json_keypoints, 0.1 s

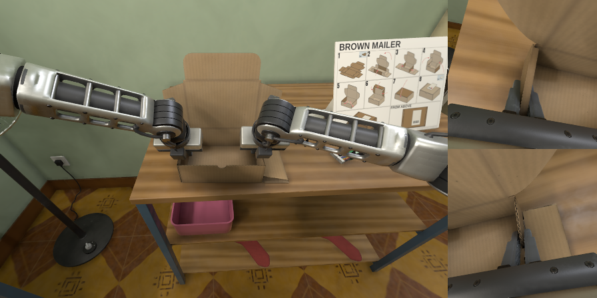R 537 -96 36, 54 0 -84, -1 -100 -1, 9. L 538 109 26, 50 0 -87, 0 -100 0, 9. Base. Head 0 42. Camera 122 0 410, 74 0 -67, 0 -100 0
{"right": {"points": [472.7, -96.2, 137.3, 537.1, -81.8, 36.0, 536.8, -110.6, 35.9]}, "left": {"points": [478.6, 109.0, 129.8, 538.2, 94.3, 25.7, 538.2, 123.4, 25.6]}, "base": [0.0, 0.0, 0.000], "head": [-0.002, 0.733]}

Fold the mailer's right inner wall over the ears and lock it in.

{"right": {"points": [474.2, -98.1, 167.7, 538.1, -81.4, 66.2, 537.9, -114.3, 66.0]}, "left": {"points": [477.1, 110.5, 121.2, 540.5, 100.9, 19.2, 540.4, 120.9, 19.3]}}
